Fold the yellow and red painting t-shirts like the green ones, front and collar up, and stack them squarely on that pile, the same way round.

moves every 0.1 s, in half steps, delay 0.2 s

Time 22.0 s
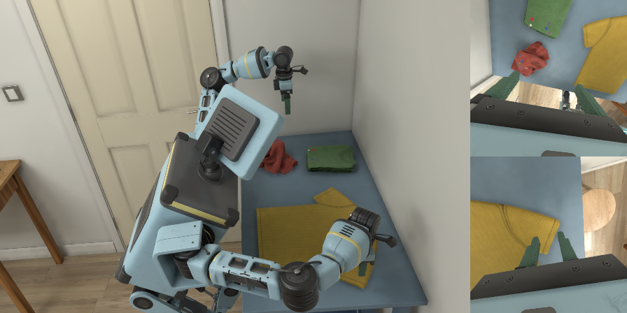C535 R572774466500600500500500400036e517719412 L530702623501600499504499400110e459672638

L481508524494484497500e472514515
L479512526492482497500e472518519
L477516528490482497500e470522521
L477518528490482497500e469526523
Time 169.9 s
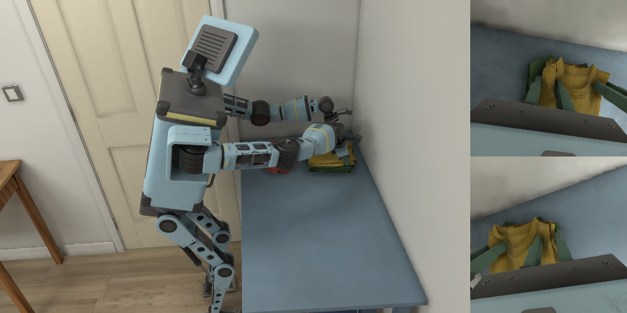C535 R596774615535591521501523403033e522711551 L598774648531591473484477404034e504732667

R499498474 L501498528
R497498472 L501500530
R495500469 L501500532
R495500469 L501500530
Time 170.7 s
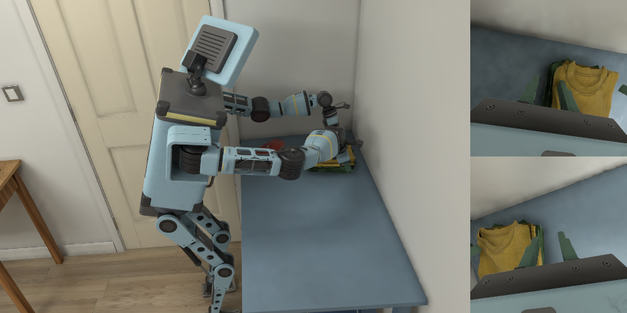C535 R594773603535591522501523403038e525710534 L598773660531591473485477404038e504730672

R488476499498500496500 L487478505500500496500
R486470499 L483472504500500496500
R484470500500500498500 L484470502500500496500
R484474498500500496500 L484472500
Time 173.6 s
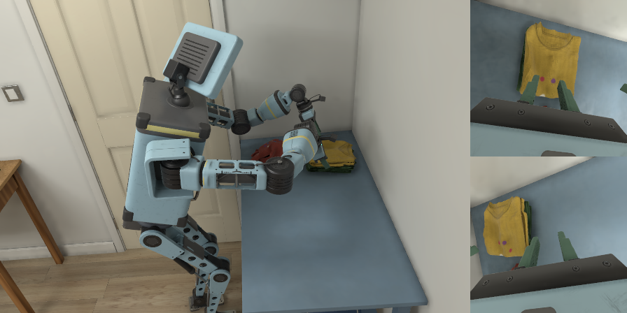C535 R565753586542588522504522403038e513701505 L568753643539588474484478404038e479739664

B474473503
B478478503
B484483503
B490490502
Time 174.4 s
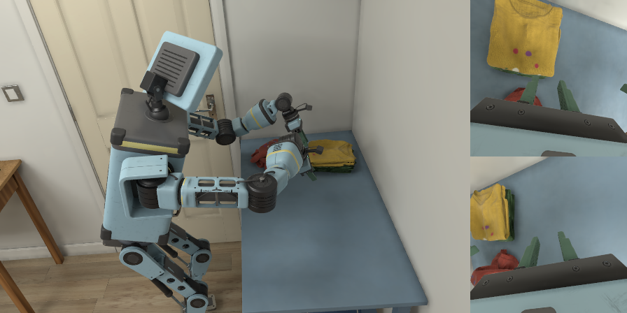C535 R550753569542588522506522403038e498701486 L553753627540588474486478403038e461739644

hold
R492498485500500504500 L490498497504498504500
R483498468497500508500 L483498494505496509500
R475498453495500512500 L471498489509496511500
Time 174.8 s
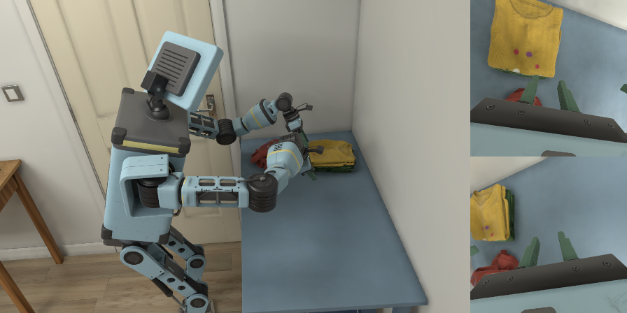C535 R550753568541589522506522403038e498700485 L552753627539589475487479403038e462739645

R468498444492500517500 L461498486510494515500
R462498444492500519500 L455498487512492519500
R457498453492498521500 L453500487514494522500
R455500471492500521500 L451502487514494520500e502496504
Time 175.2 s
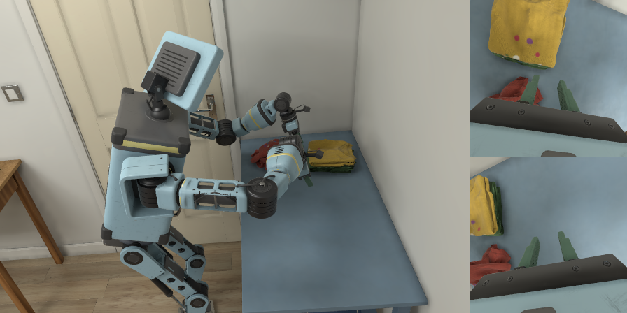C535 R543753557530594517504517402038e497699476 L544753624529594484493485401038e462740644

R455502487490500521500 L447504488512496519500e496494516
R454506495488500521500 L445516492510498521500e493492527
R454508501488502521500 L445526492508498521500e490488539
R454514501488502519500 L447536492506498521500e486490541
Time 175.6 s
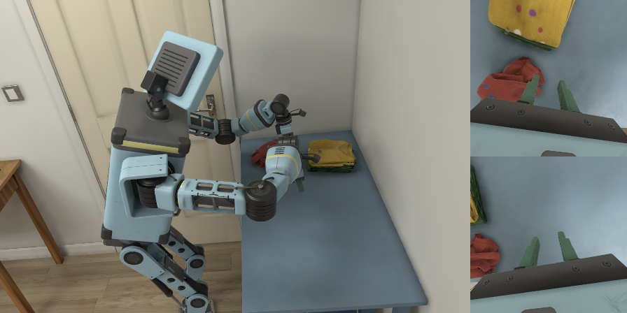C535 R534753553517598511502511401038e497698474 L534753622517598493498494400038e461739645

R458514501488500517500 L450540495506500519500e484494533
R466512500491500513500 L458536496504500515500e487500523
R476508501493502509500 L470526497503500510500e490502515
R486504500 L484514498
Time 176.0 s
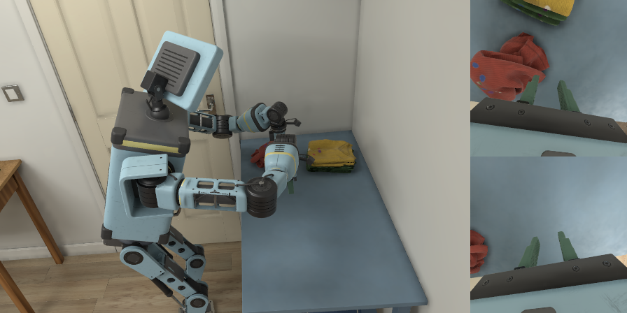C535 R525756553503600502500502400038e497698478 L523762621503600499500499400038e458738653

R496500500500500502500
hold
hold
hold
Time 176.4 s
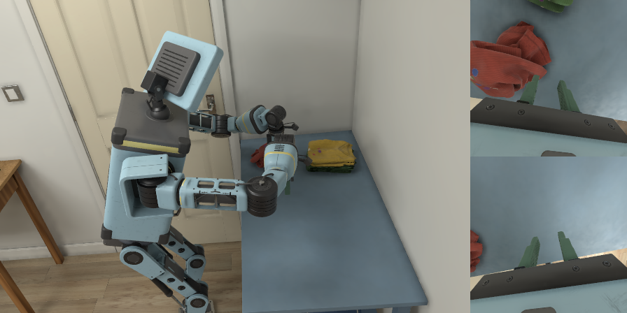C535 R522756553500600500500500400038e498699480 L520764620500600500500500400038e457738655

hold
R502500500
hold
hold
R500500502
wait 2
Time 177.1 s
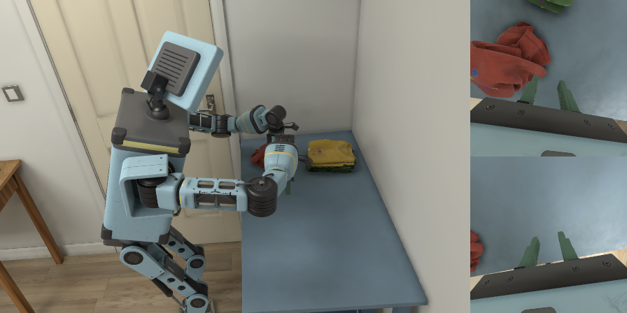C535 R522757553500600500500500400038e498699480 L520764620500600500500500400038e457738655

L504506500502502498497
L510514501504506498500e503490508
L516522504504508496500e507482513
L520526504504510496500e504480515
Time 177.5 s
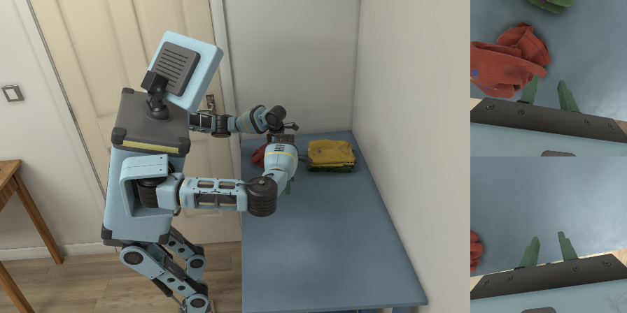C535 R522756553500600500500500400038e498699480 L520765620501600500499500400037e457738655

L518530504507512495500e505480513
L516534504509514495497e503484510
L514536503507514495500e502494504
L510538503507512495500
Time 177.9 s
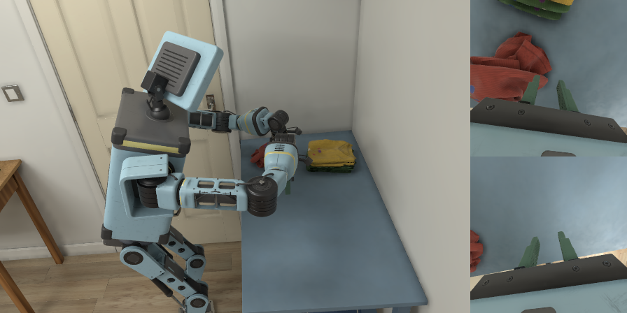C535 R522756553500600500500500400038e498699480 L524770621503600505491505401035e458734658

L504538502504508496500
R500500500 L502536502
L500536500
L500534500
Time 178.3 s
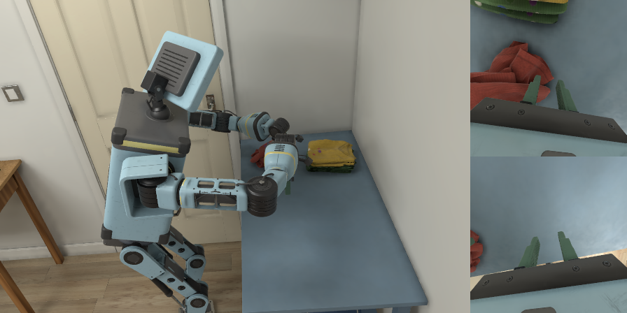C535 R522757553500600500500500400038e498699480 L526778622507599509483510402032e458734658

L500528500
L500518500
L500508500
hold
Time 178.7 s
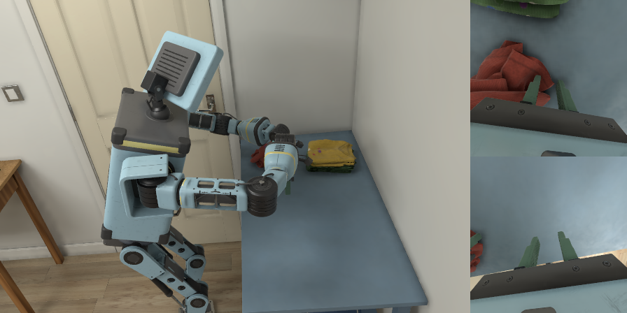C535 R522757553500600500500500400038e498699480 L526786622507599509483510402032e457737657

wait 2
L500502500
L500504500
L500506500
L502506500
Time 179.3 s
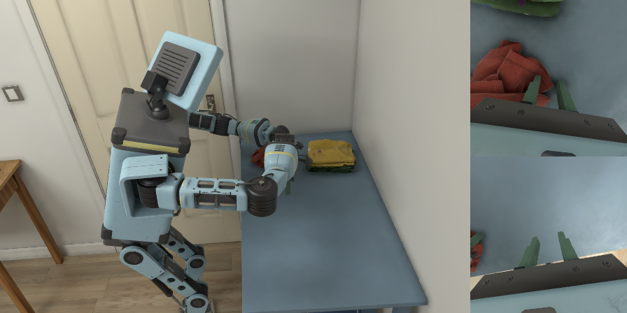C535 R522757553500600500500500400038e498699480 L526787622507599509483510402032e456737657

L502508502
hold
L502506504500500500495
L501506506
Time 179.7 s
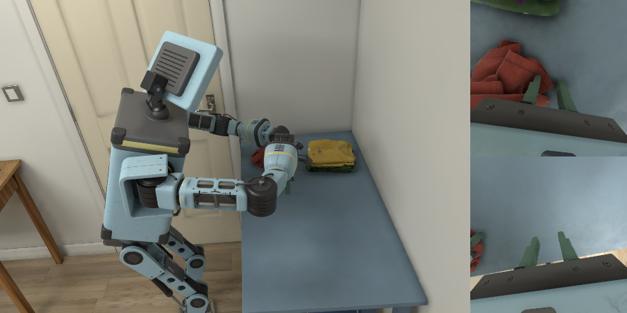C535 R522756553500600500500500400038e498699480 L526787622507599509483510402032e456737656

L503506508502498500490
hold
L503506510502500498490
L503506510500500498490
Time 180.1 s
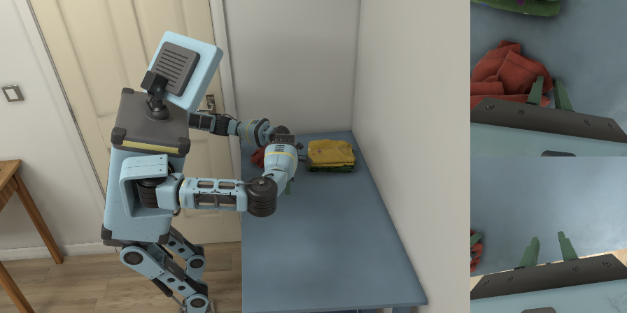C535 R522757553500600500500500400038e498699480 L526788622507599508483509402022e456737656

L501504508500500500497
hold
L499506506502500500497
L499506506
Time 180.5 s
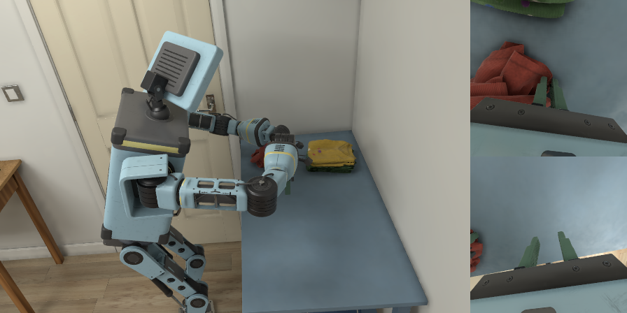C535 R522757553500600500500500400038e498699480 L527788624507599508483509402009e456737657

L500506504
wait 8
L500508504
hold
hold
L500506502
hold
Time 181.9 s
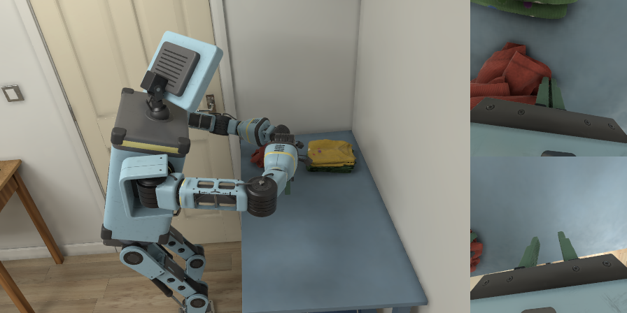C535 R522757553500600500500500400038e498699480 L527788624507599509483510402003e456737657

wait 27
L500508502
hold
L498506502
hold
hold
hold
L500508502
hold
hold
hold
L498506502
hold
hold
R499500488 L498496498500500500500
R497498474500500496500 L499482494502500498500
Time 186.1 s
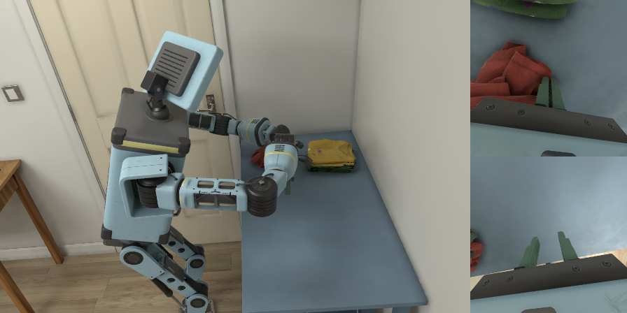C535 R522757553500600500500500400038e498699480 L527788624507599509483510402003e456737657

R495496457501500494500 L501464486503500494500
R492496447499500492500 L500452478505500492500
R490496443499500490500 L499448474505500492500
R490496443499500492500 L499448472505500492500
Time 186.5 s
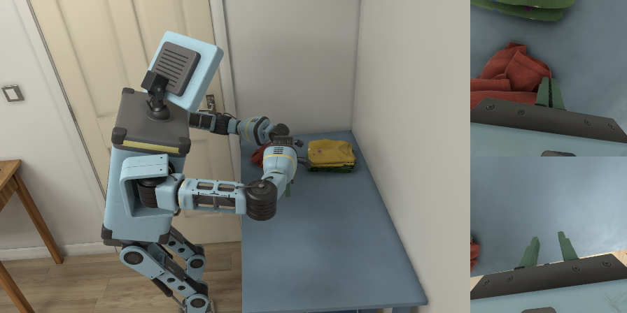C535 R522756547503600500500500400038e497699474 L527783623509599510483512402003e457736657

R490496445499500494500 L501446470503498490500
R491496449500500496500 L502446466503498490500
R491496451500500496500 L502448466503500490500
R491496453498500496500 L502448464501500490500e519482488
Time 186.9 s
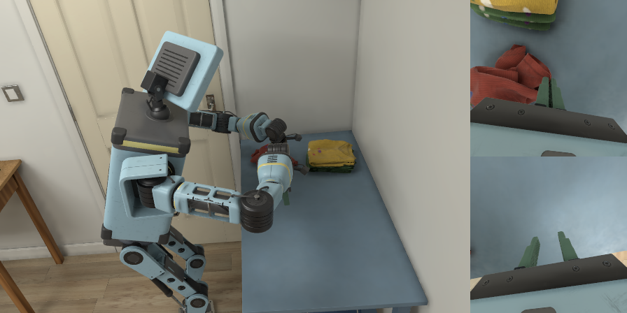C535 R519755535509600500500500400038e493697461 L527772616516598514485516403003e459734656

R491494457498500496500 L500448462501500490500e523468494
R493494457 L500448462501500490500e528454499
R493494455500500496500 L500450460501500492500e528446499
R491494455500500496500 L500452460501500492500e529444495
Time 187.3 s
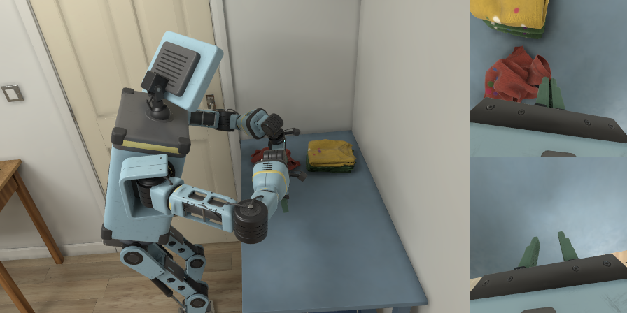C535 R517754525513599500500500400038e488697451 L527760608524596515486519403003e464729654

R491492453500500496500 L503450458501500490500e527440493
R491494453500500496500 L501454458501500490500e527440489
R491492451500500496500 L501452456501500488500e524446486
R490492447502500496500 L499456456500500486500e520452484
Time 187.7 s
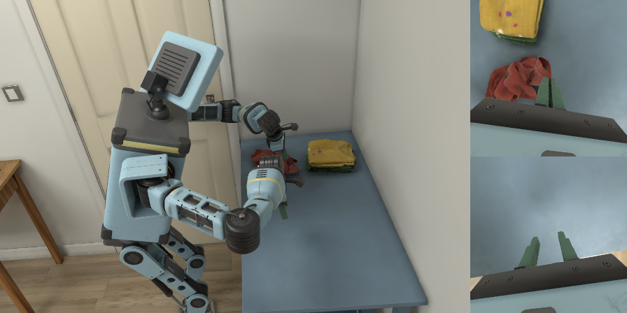C535 R515752514516599500500500400038e482696441 L527749599531594516488521403003e470717653

R490490445505500494500 L499456456500500484500e518454482
R488490442507498495500 L499456454500500484500e517464474
R488490440507498495500 L499456454500500486500e517468470
R490490441505500494500 L501458452500500486500e517458470
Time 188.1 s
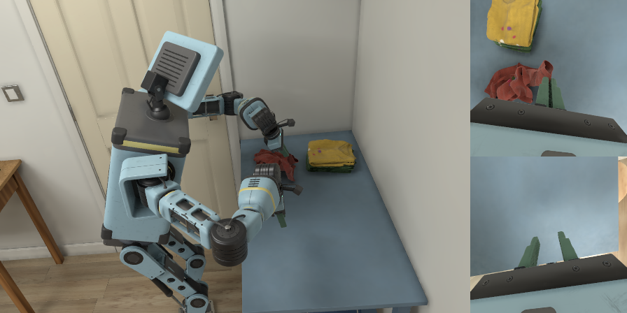C535 R513750503520598502500502400038e473695431 L527738590541590517491523403003e475705649

R490490443504500496500 L501462454500500486500e515462469
R490488447504498496500 L501464458500500486500e511474469
R491492457502498496500 L500472466499500488500e509484473
R495496471502500498500 L499482476499500492500
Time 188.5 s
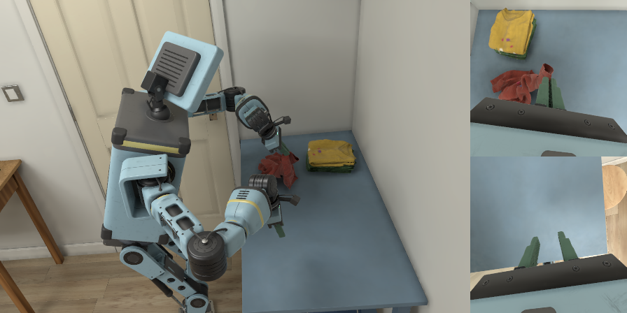C535 R511748490524597507501507400038e459694420 L527729579551584517493523403003e478697642

R498498486 L499492488
L502496496500500498500
hold
hold
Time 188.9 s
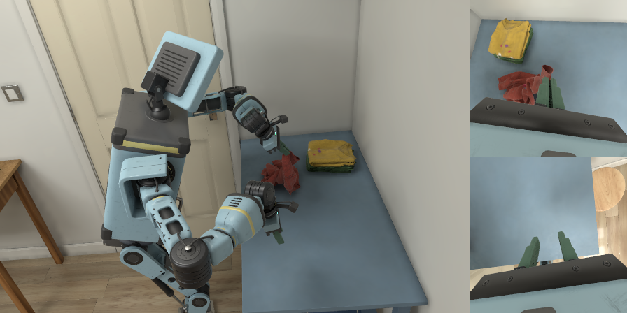C535 R510747483525596509502509400038e451693416 L527725573556581516495523403003e480695638

hold
hold
B500499499
B500494497
B499487493
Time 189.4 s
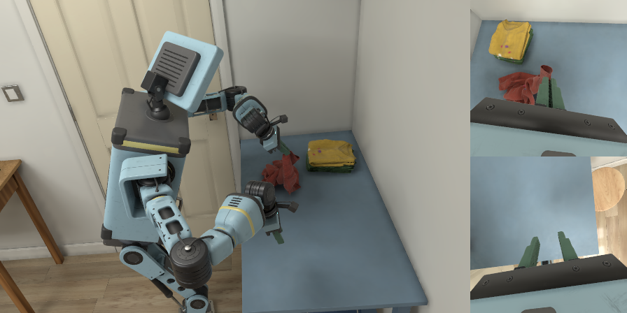C535 R510747483525596509502508400038e451693416 L527725573557581517495524403003e480695638

B498479488
B497473485
B497470483
B496470482
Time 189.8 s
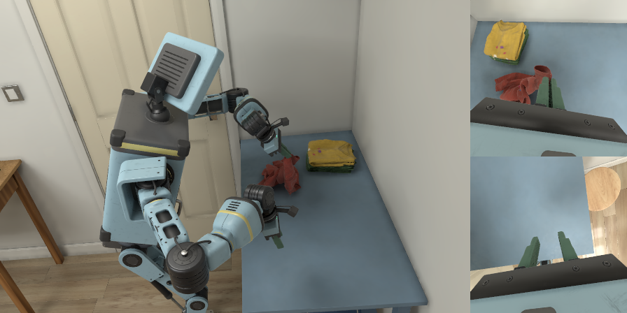C535 R508747474525596508499508400038e447693406 L528725563557581515492523403003e483695627

R500500500 B497471483
B497475486
B498480489
B499487493
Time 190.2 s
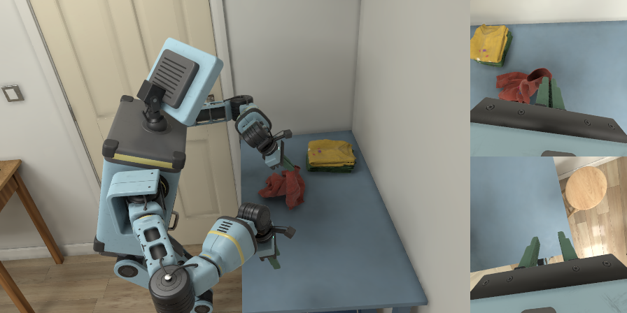C535 R504747456526596507494508401038e441693393 L529725545558581512488524404003e486695613

L500500504
hold
hold
hold
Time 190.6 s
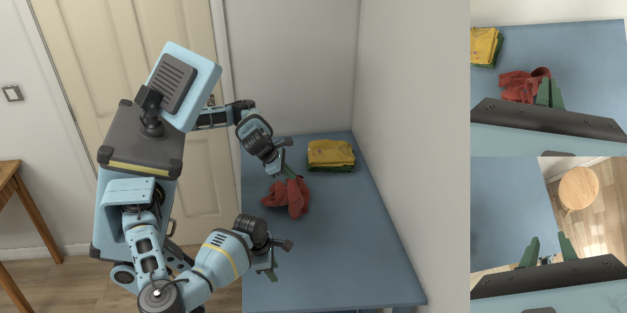C535 R502747447526596506492509401038e437693386 L529725535558581511486524404003e488695605

hold
hold
hold
hold
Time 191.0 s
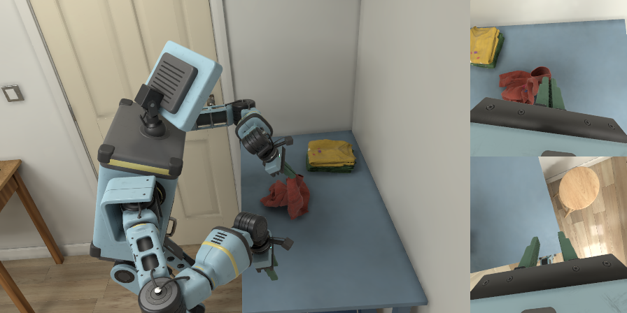C535 R502747448526596506492508401038e437693387 L529725536558581511486524404003e487695605

hold
L502486504498498496500e499480510
L501468512497498492500e496460520
L502448520494496485500e495460528
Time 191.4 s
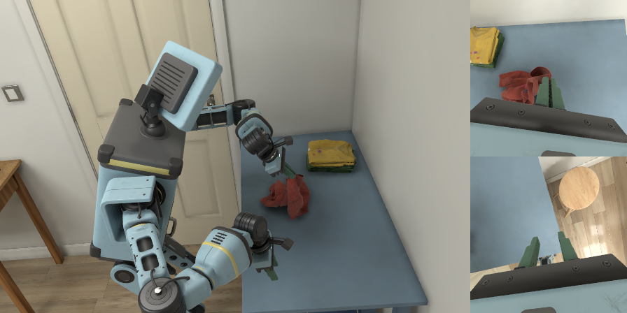C535 R502747448526596506492508401038e437693387 L529725536558581511486524404003e487695605

L503436525492494481500e493468529
L503430526492494481500e491470527
L505418525492494479500
L504422523492494477500e489462523
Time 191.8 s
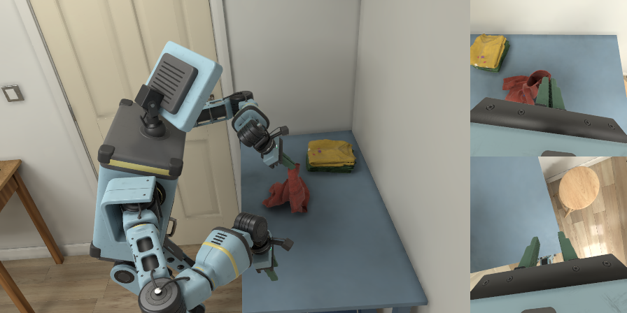C535 R502747448526596506492508401038e437693387 L529715540566575510491521403003e486687610

L502420516490494477500e486442523
L503418510490494477500e486446517
L501418506492496477500e489460507
L502418502494498479500e489464507
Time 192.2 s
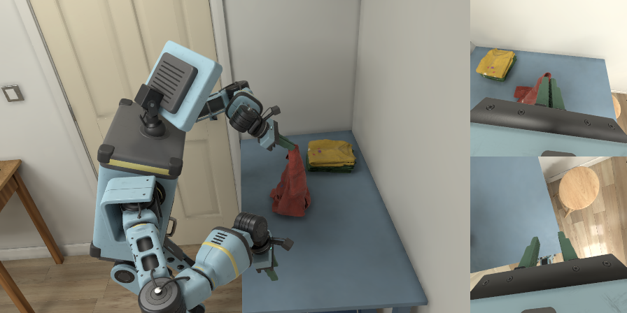C535 R502747448526596506492508401038e437693387 L530697545577563508498515401003e484677616

L502418500494502481500
L502418500492502479500
L502420500492502479500
L500416500494502479500
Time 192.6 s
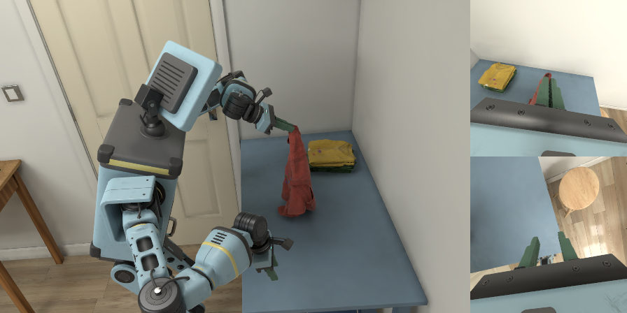C535 R502746448526596506492508401038e437693387 L530678545586550506501509400003e481669617

L500416500494502481500e487466505
L500422500494502481500e485468506
L500428500494502481500e487474505
L502444500496502485500
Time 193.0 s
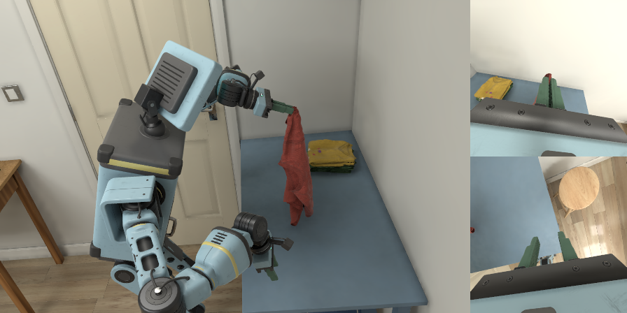C535 R502747448526596506492508401038e437693387 L530660546593537502501504400003e479663618

L500456498497502490500
L500480500
L500494500
hold
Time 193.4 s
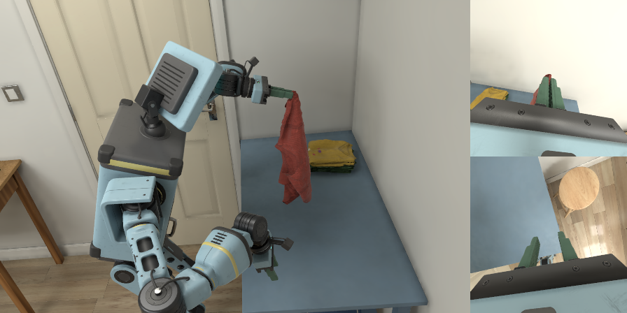C535 R502747448526596506492508401038e437693387 L530647546596527500500500400003e477658618

hold
hold
hold
hold
